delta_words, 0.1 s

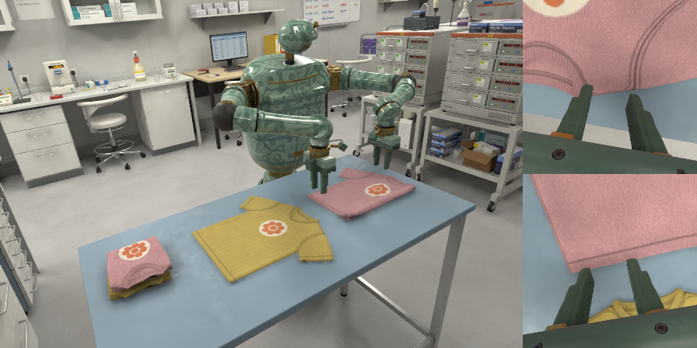R 155 550 1018, 0 100 0, 52 0 -85, 37. L 414 555 1180, 0 100 0, -52 0 85, 37. Base. Camera 606, -3 43 90, 100 7 0

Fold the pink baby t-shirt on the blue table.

R down 19 away 1 L right 1 down 16 near 2 B500500500
